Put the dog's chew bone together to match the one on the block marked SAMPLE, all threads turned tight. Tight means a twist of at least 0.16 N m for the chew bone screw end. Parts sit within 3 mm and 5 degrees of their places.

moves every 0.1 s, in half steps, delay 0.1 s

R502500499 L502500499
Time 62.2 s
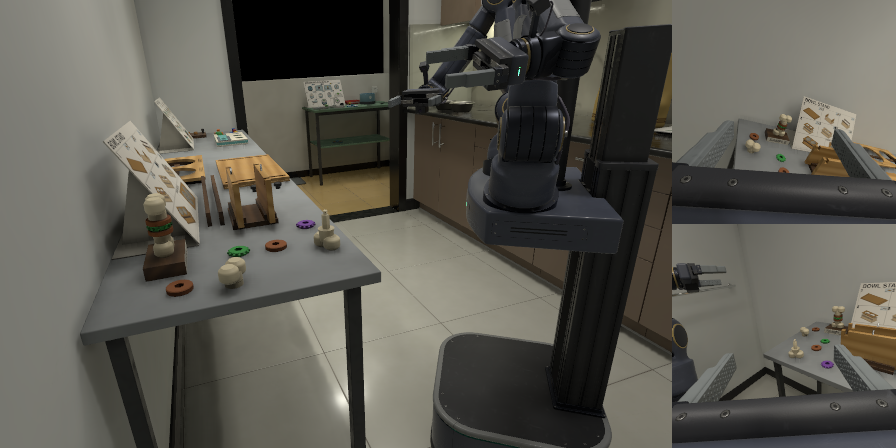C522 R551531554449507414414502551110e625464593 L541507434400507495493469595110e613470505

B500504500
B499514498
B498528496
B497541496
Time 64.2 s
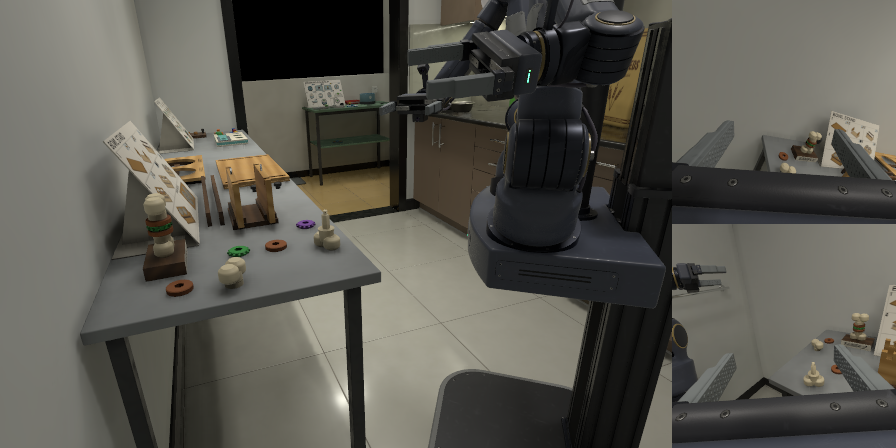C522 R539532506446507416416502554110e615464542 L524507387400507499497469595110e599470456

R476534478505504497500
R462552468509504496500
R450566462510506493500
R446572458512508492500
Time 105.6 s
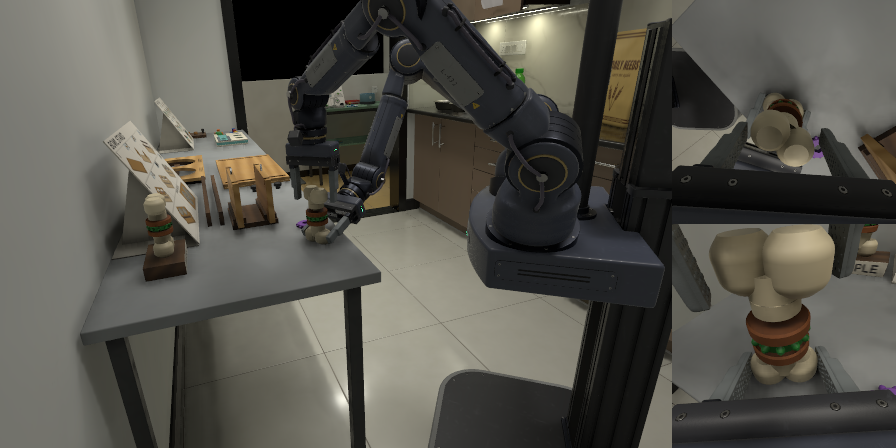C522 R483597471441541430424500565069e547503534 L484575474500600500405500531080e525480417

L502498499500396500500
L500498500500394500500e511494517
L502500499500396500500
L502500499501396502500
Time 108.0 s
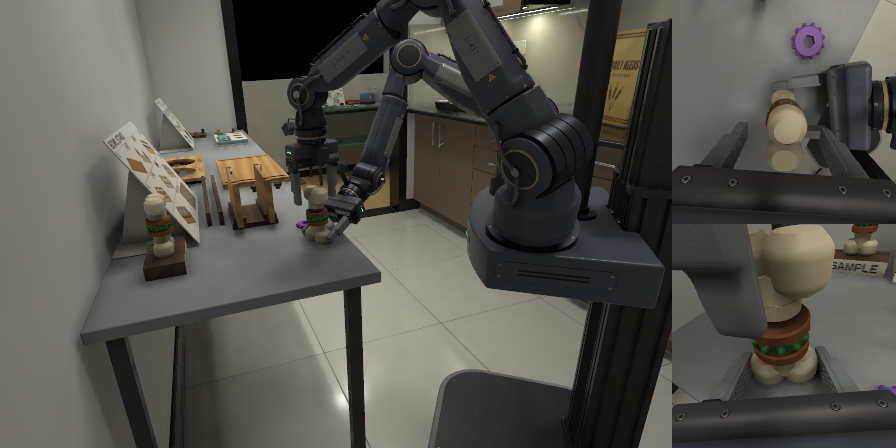C522 R483597471441541430424500565069e547504534 L484575473500600500583500556080e543473445

L503496501500502500460
hold
L502500499500508500460
L503500501500516500460
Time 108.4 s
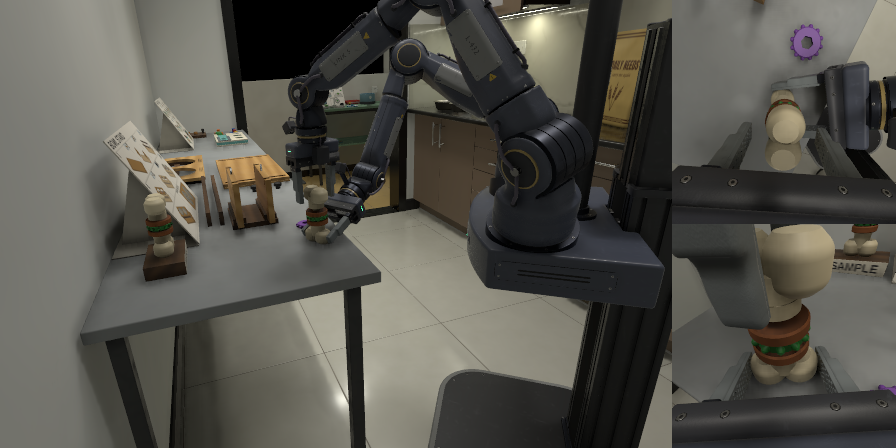C522 R483597471441541430424500565069e547504534 L484575473500600500583500555064e544473444

L502498499500534500460
L502498499500556500460
L502498499500580500500
L502498499500596500500
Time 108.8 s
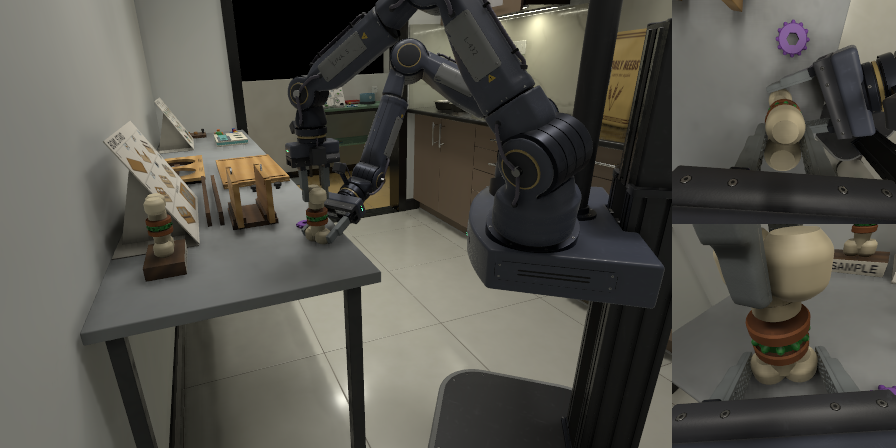C522 R483597471441541430424500565069e547504534 L484575473500600500595500531036e542473442

L502498499500604500500
L502500499500604500500
L502500499500604500500
L502498499500602500500
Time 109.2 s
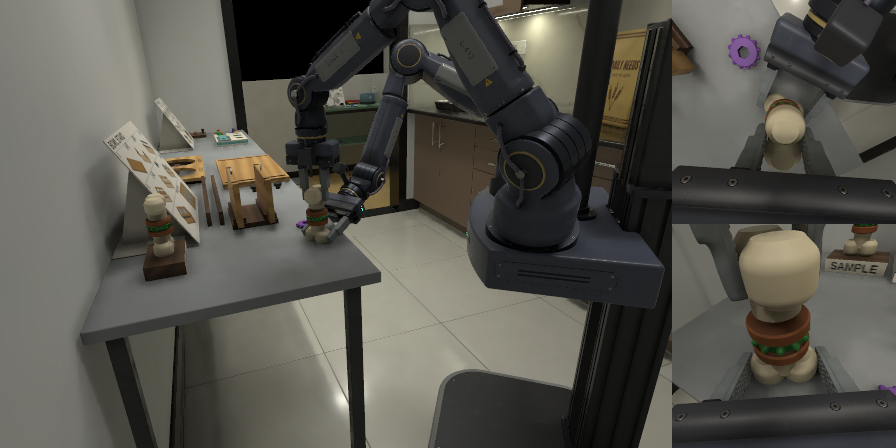C522 R483597471441541430424500565069e547504534 L484575473500600500590500456036e538473436

L502498499499602503500
L502498499499606503500
L502500499500604500500
L502500499500606500500
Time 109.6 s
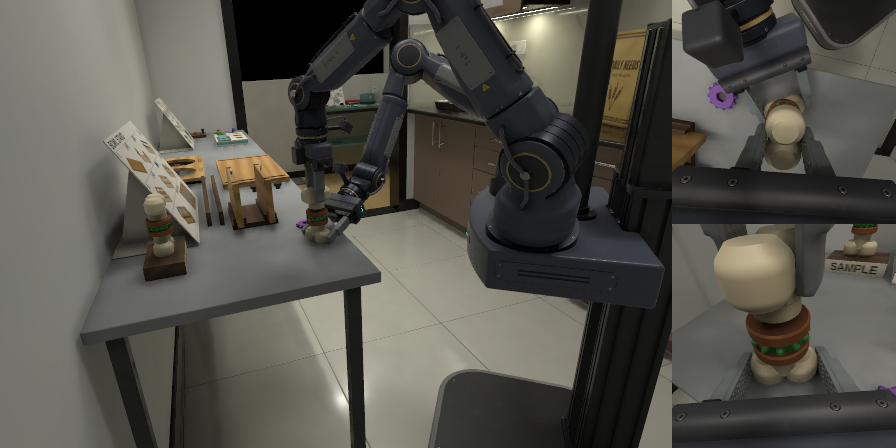C522 R482597471441541430424500565069e547504534 L484575473500600500533500406036e535474430

L502498499498602501500
L502498499498604501500
L502500499500606500500
L502500499500602500500
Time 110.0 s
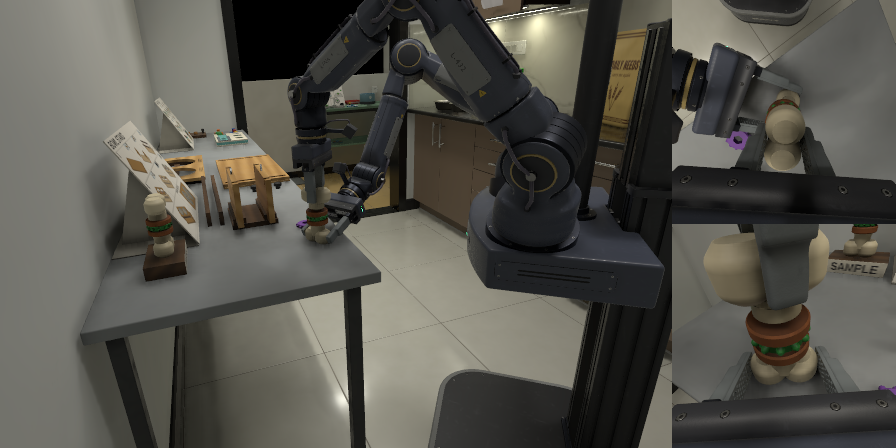C522 R483597471441541431424500565069e547504534 L484575473500600500446500416036e530476423

L502498499501604502500
L503498501501604502500
L502498499499604503500
L500500500498602501500
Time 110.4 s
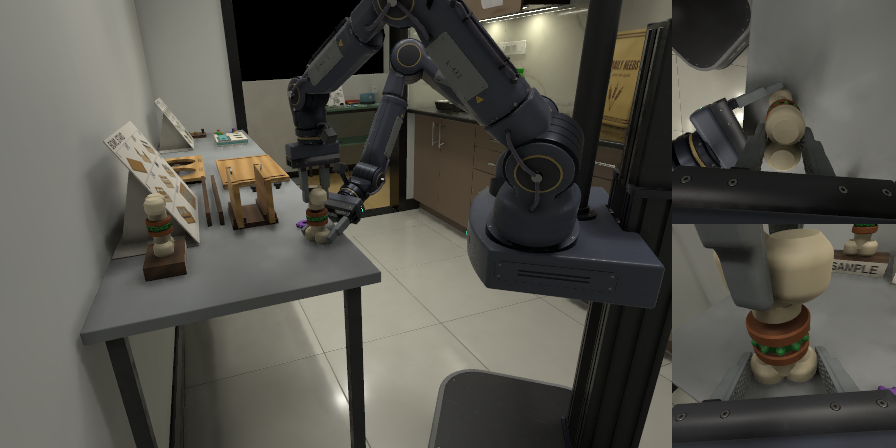C522 R483597471441541431424500565069e547503533 L484575473500600500404500471036e527478420

L500500500500604500500
L502500499501606502500
L502498499501606502500e480518477
L503498501501604502500
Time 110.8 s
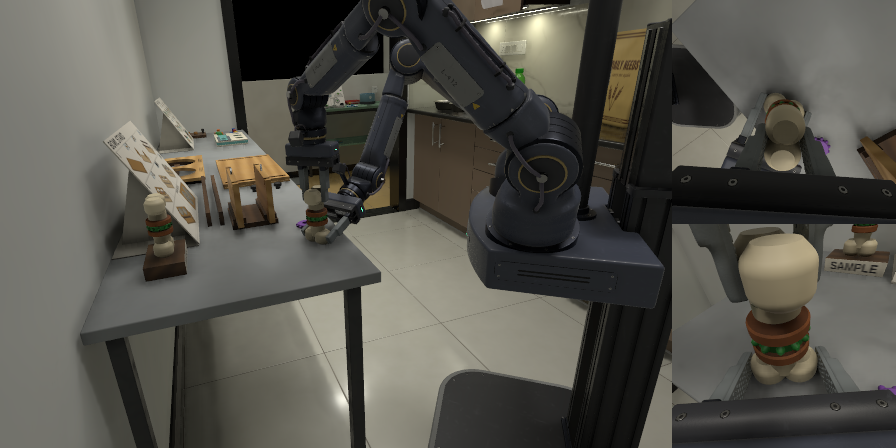C522 R482597471441541431424500565069e547503534 L484575473500600500412500547036e524481416

L501500502501604502500
L503500501501604502500
L502500499500604500500
L502498499500604500500
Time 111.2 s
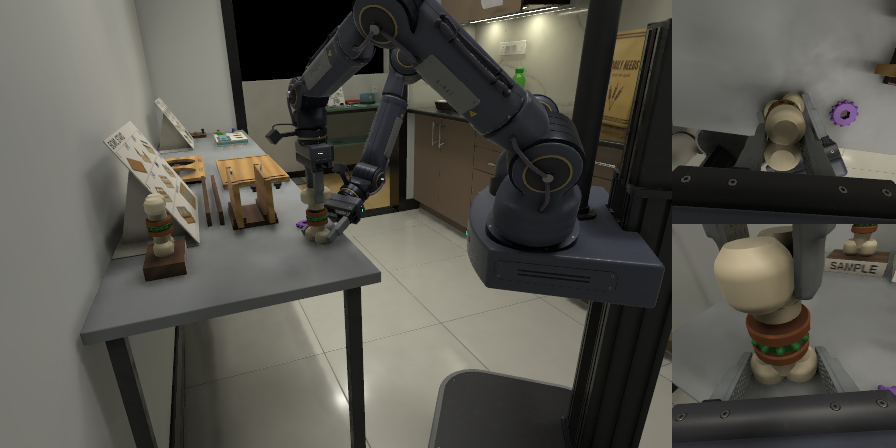C522 R483597472441541431424500565069e547503534 L484575473500600500482500598036e519486410

L502498499501604502500
L503500501501604502500
L503500501500606500500
L503500501500598500500
